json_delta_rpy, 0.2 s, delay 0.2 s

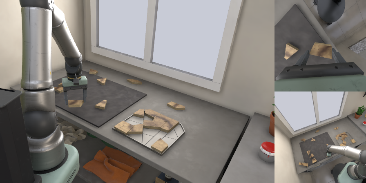R 405 51 70, 0 1 -100, -60 80 0, 77. Base. Camera -553 -440 685, 87 17 -46, 22 -97 6

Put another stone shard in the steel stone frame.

{"arm": {"position": {"x": 1.3, "y": -24.8, "z": 0.9}, "rotation": {"roll": 0.2, "pitch": -0.2, "yaw": 12.8}, "grip": 0.61}}
